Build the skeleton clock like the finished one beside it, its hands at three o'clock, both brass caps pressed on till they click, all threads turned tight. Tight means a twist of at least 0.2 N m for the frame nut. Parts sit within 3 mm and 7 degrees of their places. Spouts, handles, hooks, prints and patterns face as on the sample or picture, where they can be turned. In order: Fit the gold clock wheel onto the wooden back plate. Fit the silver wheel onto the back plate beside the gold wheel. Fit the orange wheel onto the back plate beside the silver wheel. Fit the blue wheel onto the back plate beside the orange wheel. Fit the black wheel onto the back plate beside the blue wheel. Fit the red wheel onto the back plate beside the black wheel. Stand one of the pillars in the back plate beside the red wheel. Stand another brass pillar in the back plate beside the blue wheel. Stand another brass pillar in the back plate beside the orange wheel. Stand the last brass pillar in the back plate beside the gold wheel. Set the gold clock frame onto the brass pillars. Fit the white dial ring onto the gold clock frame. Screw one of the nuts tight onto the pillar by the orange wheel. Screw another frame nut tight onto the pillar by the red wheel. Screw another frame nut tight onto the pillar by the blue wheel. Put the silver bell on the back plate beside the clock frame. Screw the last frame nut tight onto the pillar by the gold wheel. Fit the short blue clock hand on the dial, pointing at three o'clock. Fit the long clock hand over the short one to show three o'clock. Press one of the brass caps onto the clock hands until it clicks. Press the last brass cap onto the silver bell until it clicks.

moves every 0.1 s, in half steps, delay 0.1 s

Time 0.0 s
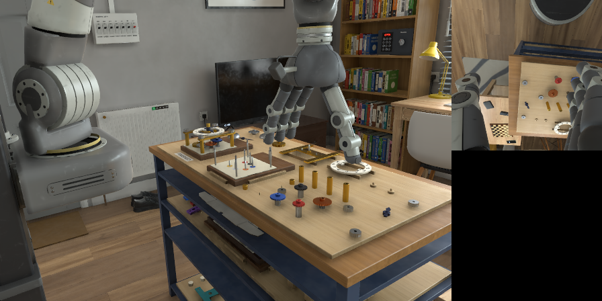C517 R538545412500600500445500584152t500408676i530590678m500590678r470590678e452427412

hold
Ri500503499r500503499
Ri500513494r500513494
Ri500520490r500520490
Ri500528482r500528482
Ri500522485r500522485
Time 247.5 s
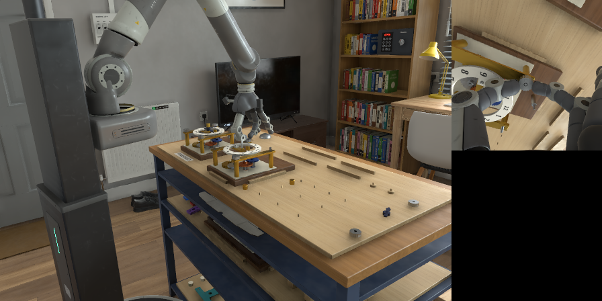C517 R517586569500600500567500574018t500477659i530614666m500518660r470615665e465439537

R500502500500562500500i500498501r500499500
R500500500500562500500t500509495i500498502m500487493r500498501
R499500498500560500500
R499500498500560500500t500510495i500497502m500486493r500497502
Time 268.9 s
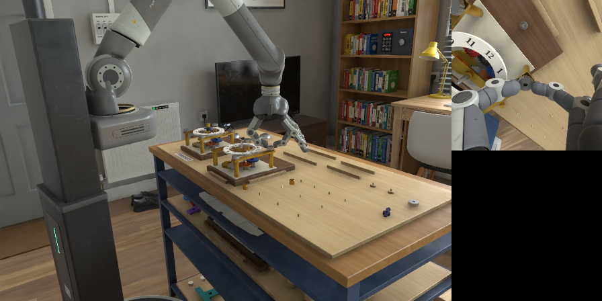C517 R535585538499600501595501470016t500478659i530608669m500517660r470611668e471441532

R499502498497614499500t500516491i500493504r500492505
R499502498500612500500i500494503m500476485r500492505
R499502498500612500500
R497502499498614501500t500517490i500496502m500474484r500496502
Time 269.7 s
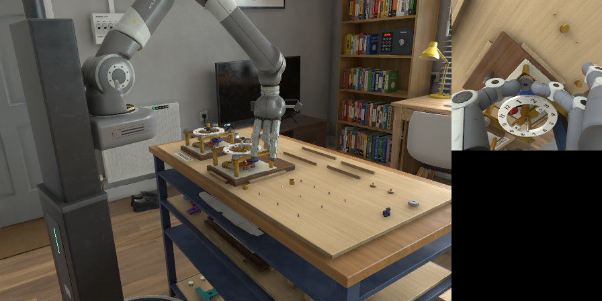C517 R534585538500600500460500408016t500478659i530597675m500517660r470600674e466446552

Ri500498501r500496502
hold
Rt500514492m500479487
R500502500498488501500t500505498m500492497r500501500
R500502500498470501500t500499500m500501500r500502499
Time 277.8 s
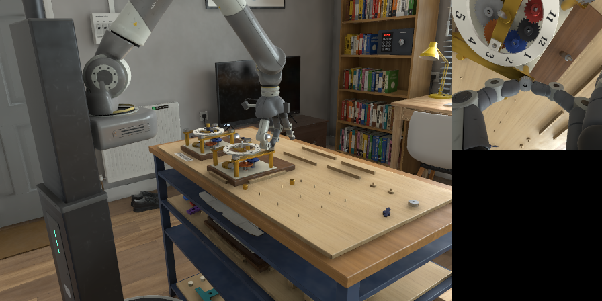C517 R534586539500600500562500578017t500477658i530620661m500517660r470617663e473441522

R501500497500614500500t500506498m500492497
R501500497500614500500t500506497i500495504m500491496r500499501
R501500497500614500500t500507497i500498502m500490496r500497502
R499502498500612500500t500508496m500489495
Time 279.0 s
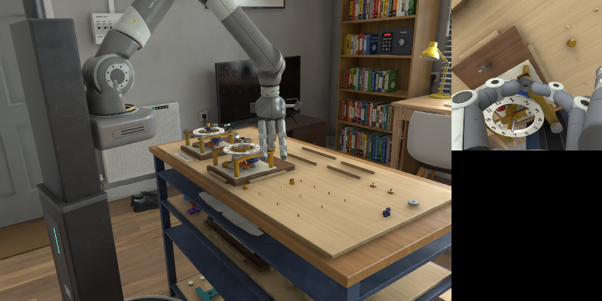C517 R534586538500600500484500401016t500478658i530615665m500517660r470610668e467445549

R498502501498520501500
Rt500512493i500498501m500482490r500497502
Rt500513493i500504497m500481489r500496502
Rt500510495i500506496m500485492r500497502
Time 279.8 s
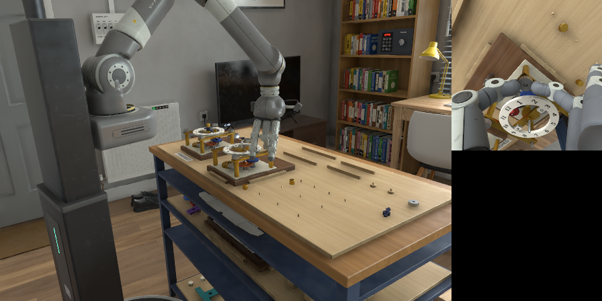C517 R534586538500600500466500406016t500478659i530607671m500517660r470607670e466446552

R502500499500384500500t500496500m500504500
R503500501500384500500t500497500i500501499m500504500r500501500
R504500502500384500500t500499500i500507495r500506496
R501498502500384500500t500501500i500511492r500510493
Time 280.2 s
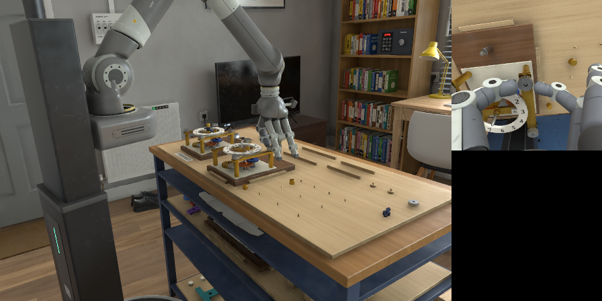C517 R534586538500600500546500411024t500474658i530606671m500521660r470609669e468443542

R500498500500386500500i500512491r500512491
R500500500501386502500i500511491r500510492
R501500502501384502500i500509493r500506495
R501500502500384500500r500504497
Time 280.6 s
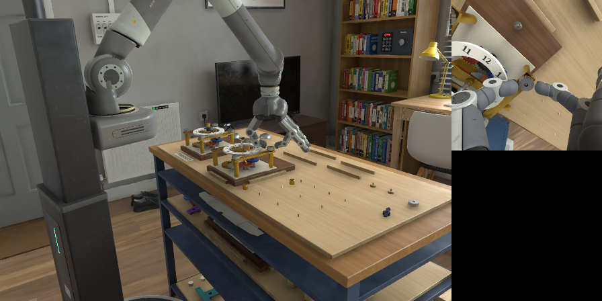C517 R534586538500600500598500479025t500474658i530618663m500523660r470621660e471441533

R498500501500386500500i500503497
R498500501500386500500i500501499
R498500501500386500500i500503497
R498500501500386500500r500502498
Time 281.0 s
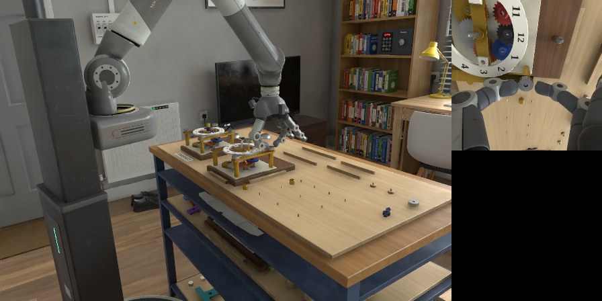C517 R535586539500600500578500563025t500475658i530621660m500523660r470623658e473441524

R498500501500386500500
R497500499500392500500
R500500500500434500500
R500500500500478500500
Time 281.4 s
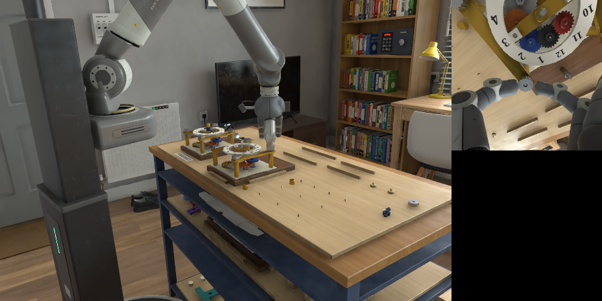C517 R534586539500600500496500600025t500475658i530622659m500523660r470623659e474441515

hold
hold
R502498499500504500500t500504500i500503497m500495500r500502498
R502498499500508500500t500505500
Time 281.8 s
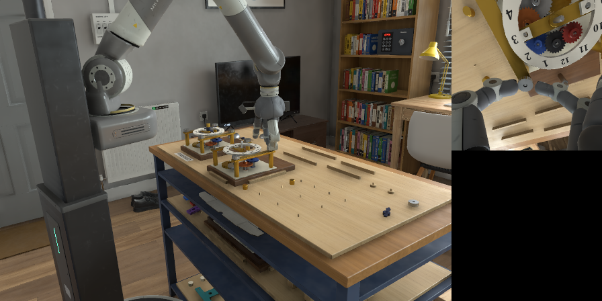C517 R534586539500600500492500600025t500475658i530622659m500523660r470623659e475441515

R500500500500518500500m500495500
R500500500500536500500t500499500i500503497m500495500
R501500502501570502500t500502498m500495497r500502498
R501502502500598500500i500501499m500495497r500500499
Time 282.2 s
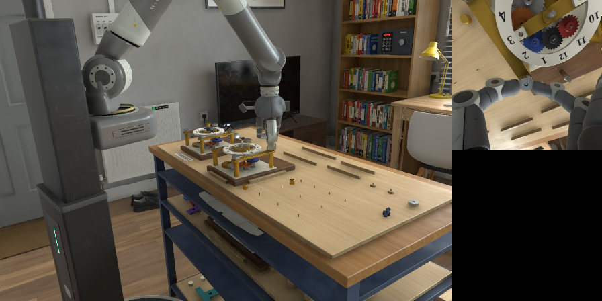C517 R534586538500600500508500600018t500477659i530621660m500519661r470622659e474441516

R502502499500612500500t500505498i500500499m500494497r500499501
R502500499500614500500t500505498i500499500r500499501
R499500498500614500500m500493497
R499502498500614500500t500506497i500501499m500492496r500499500
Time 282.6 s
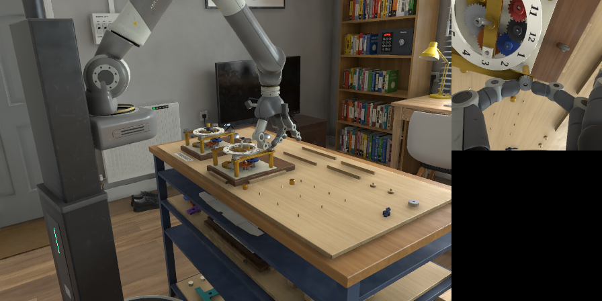C517 R535586538500600500578500563016t500477658i530617663m500517660r470619662e473441524

R499502498500614500500m500491496r500499501
R500502500500612500500t500507497i500503498m500490496r500498501
R499502498500612500500m500489495r500496503
R499502498498614501500
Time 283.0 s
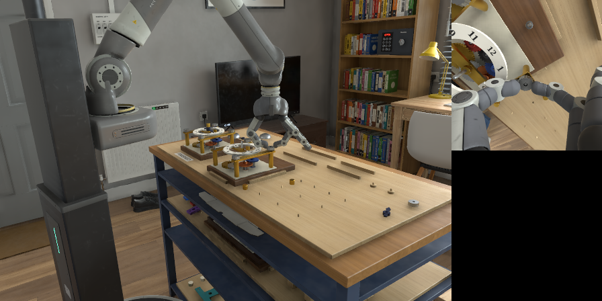C517 R535586538500600500595500470016t500478658i530615665m500517660r470618663e470442534

R500502500498614501500t500508496i500500499m500488494r500495504
R498502501500614500500
R498502501500614500500t500509495i500499501m500486493r500496502
R498502501498614501500t500510495i500493504r500499501
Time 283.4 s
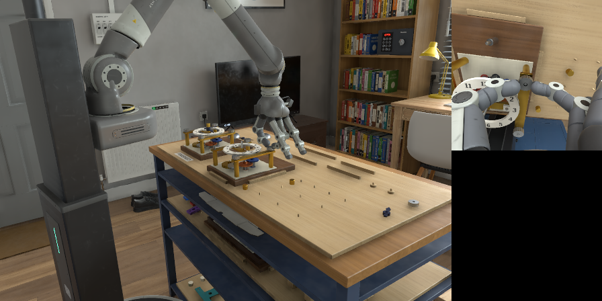C517 R534586538500600500548500412016t500478658i530616664m500517660r470613666e469443542

R498502501498612501500i500492505m500485492r500498501e490514544
R498502501500604500500i500496503m500484492r500497502
R500502500500564500500t500511494i500496503m500483491r500499500
R500502500498522501500i500496502r500498501
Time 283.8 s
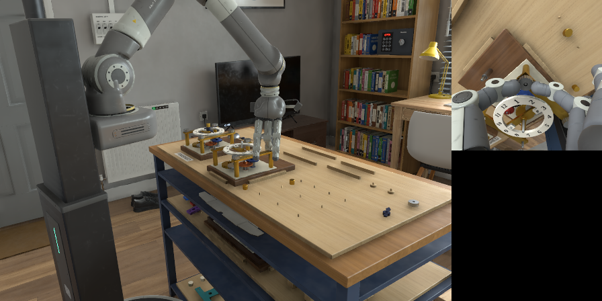C517 R534586538500600501466501406016t500478659i530610668m500517660r470610668e466446551

Rt500512493i500497502m500482490r500497502
Ri500497501m500481489r500495503
R500502500500496500500t500510495i500498501m500485492r500497502
R500502500500486500500t500503499i500499500m500495498r500501499
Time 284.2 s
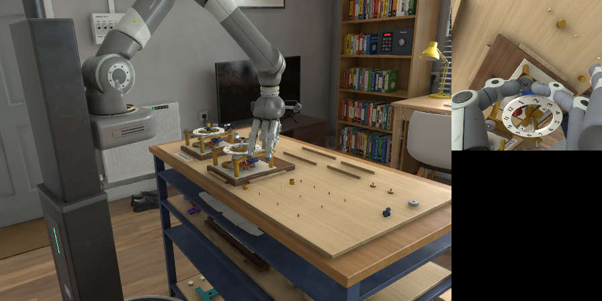C517 R534586538500600500456500410016t500478658i530606671m500517660r470606671e466447553

R502502499500470500500t500499500m500501500r500503498
R502502499500436500500t500498500m500502500
R502502499500400500500t500496500i500501500m500504500r500502499
R502500499500386500500t500496500m500504500
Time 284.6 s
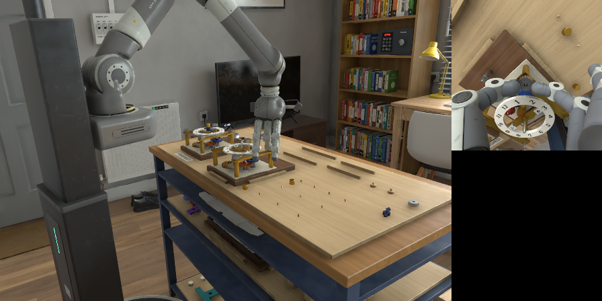C517 R534586538500600500481500402017t500477658i530605670m500518660r470608669e467445549

R502500499500384500500t500496500
R501500502500384500500t500499500i500505497m500502500r500504497
R501500502500384500500t500501500i500511492r500509493
R501498502501386502500i500514490r500512491
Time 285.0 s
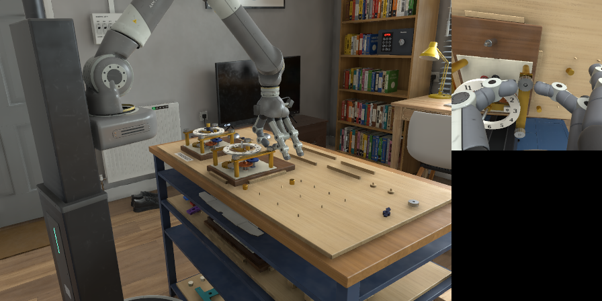C517 R535586538500600499572500431025t500473658i530608669m500522660r470611668e470442537

R501498502501386502500i500512491r500511492
R501500502500384500500i500508493r500507494
R498500501500384500500i500505496r500504497
R498500501500386500500
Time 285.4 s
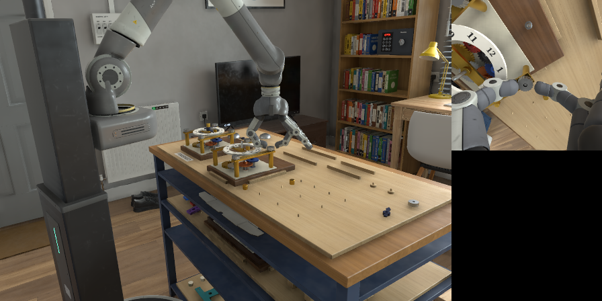C517 R535586538500600500600500502024t500475658i530621660m500522660r470623659e471441530

R500500500501386502500
R498500501501386502500
R498500501500386500500
R498500501500386500500
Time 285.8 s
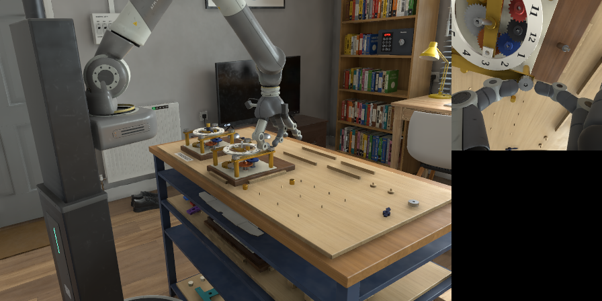C517 R535586539500600500562500579024t500475658i530625657m500522660r470625657e473441522

R498500501500392500500
R500500500500434500500
hold
R500500500500498500500
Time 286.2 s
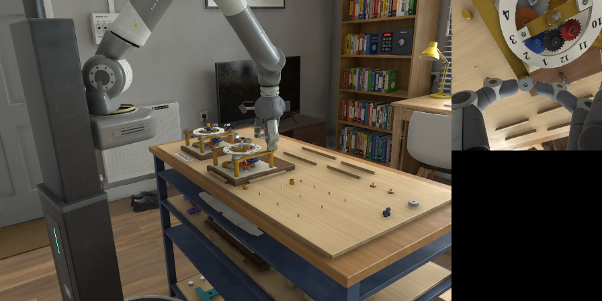C517 R534586539500600500494500600024t500475658i530624657m500522660r470625657e475441515

hold
hold
R500500500501504502500t500504500m500495500
R500500500501508502500t500505500
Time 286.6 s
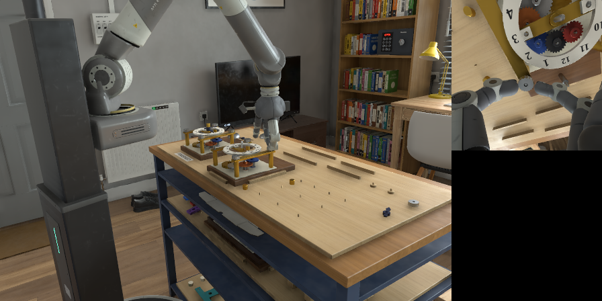C517 R534586539500600500493500600024t500475658i530624657m500522660r470625657e475441515

R500500500500518500500m500495500
R500500500500536500500t500500499m500499499
R499500503500568500500t500502498i500499501m500495497r500499501
R501502502500598500500i500498502r500497502
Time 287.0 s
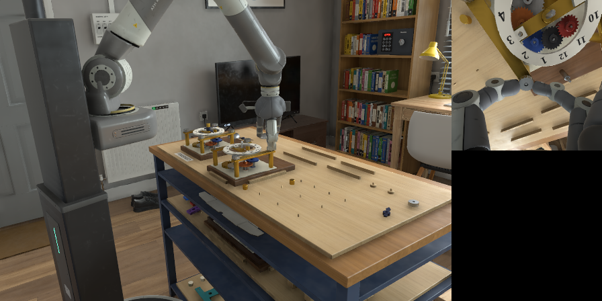C517 R534586538500600500508500600018t500478659i530624657m500519661r470625657e475441516

R502500499500612500500t500503498i500497503m500495498r500497503
R502500499500614500500t500504498i500496503m500495498r500496503
R502500499500614500500m500494498r500494505
R501500497500614500500t500505498i500497502m500493497r500495504
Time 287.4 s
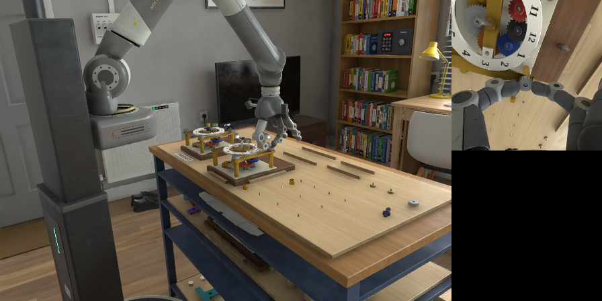C517 R535586539500600501578500563017t500477658i530621660m500517659r470622660e473441524

R499500498498614501500i500494504m500492497r500494504
R499500498498614501500t500507497i500494505m500491496r500496503
R499502498500612500500i500494504m500490496r500496503
R499502498500612500500t500508496i500496503m500489495r500497502
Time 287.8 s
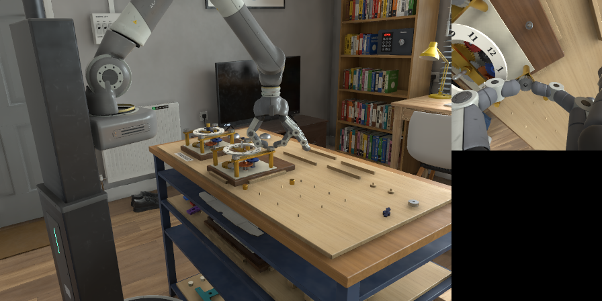C517 R535586538499600500598501480016t500478658i530616664m500517659r470614665e471442532

R499502498498614501500
R497502499498614501500t500509496i500498502m500487494r500497502
R497502499497612499500
R497502499498614501500t500510495i500497502m500486493r500497502
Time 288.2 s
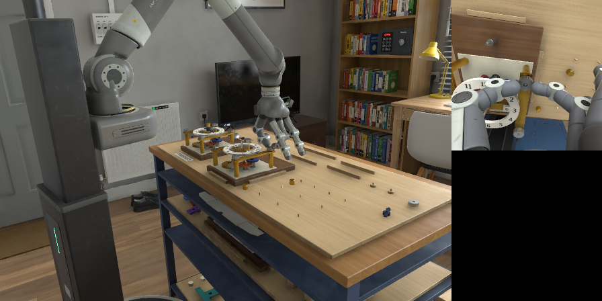C517 R534586538500600501538501407016t500478658i530612667m500517660r470611667e468444544

R498502501500614500500
R498502501500604500500i500499500m500484492r500497502
R498502501498564501500t500511494i500498501m500483491
Ri500497502r500497502
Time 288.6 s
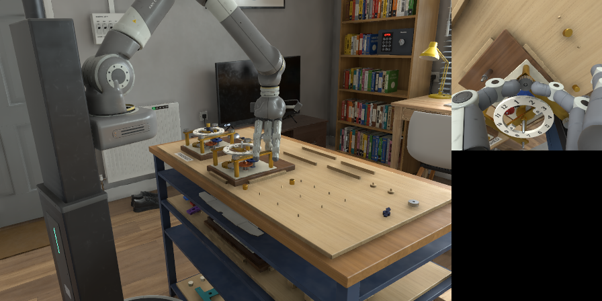C517 R534586538500600501465501406016t500478659i530609669m500517660r470609669e466446552

R500502500500502500500
Rt500512493i500497502m500481489r500497501
hold
R500502500500496500500t500510495m500485492r500499501
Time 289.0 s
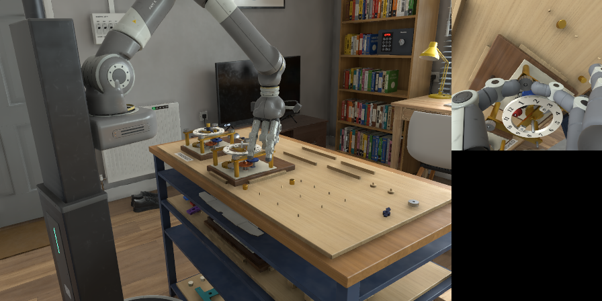C517 R534586538500600500456500410016t500478658i530606671m500517660r470606671e466447553

R500502500500486500500t500503499i500501500m500494498r500501500
R500502500500470500500t500499500m500501500r500502499
R500502500500436500500t500498500m500502500
R502502499500400500500t500496500m500504500
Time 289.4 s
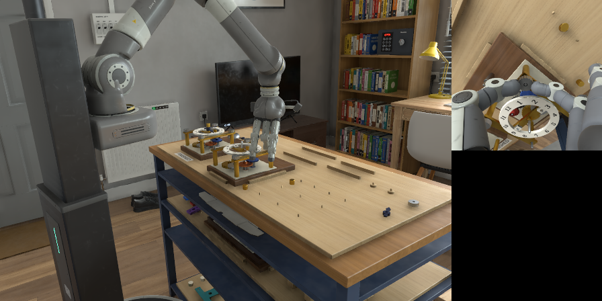C517 R534586538500600500466500406016t500478659i530607671m500517660r470605671e466446552

R503500501500384500500t500496500m500504500
R503500501500384500500
R503500501500386500500t500499500i500505496m500502500r500505497
R500500500500384500500t500501500i500509494r500511492
